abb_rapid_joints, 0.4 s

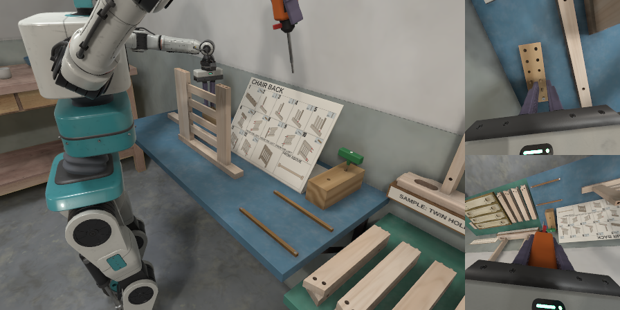R joints 147 52 -103 92 -76 107 -137, 462 -337 519, 41 -13 -90, 13 99 -9, 42. L joints 75 56 -81 81 -97 85 -61, 512 385 88, -1 0 -100, -100 -10 1, 20. Torso joints 398. Base. Camera 101 -909 563, 33 81 -49, 93 -38 1
T_ROB_R: MoveAbsJ [146.6,52.1,-103.2,91.6,-76.3,106.5,-137.5], vmax, fine, tool0;
T_ROB_R: g_MoveTo 41.8;
T_ROB_L: MoveAbsJ [74.8,56.4,-80.9,80.6,-97.4,85.3,-60.6], vmax, fine, tool0;
T_ROB_L: g_MoveTo 19.9;
Set_torso [397.7];
Set_base [0.0,0.0,0.0];

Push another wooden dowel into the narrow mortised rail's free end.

T_ROB_R: MoveAbsJ [146.5,51.8,-103.1,91.4,-76.3,106.6,-137.5], vmax, fine, tool0;
T_ROB_R: g_MoveTo 31.8;
T_ROB_L: MoveAbsJ [74.5,56.4,-81.0,80.7,-97.7,84.8,-60.7], vmax, fine, tool0;
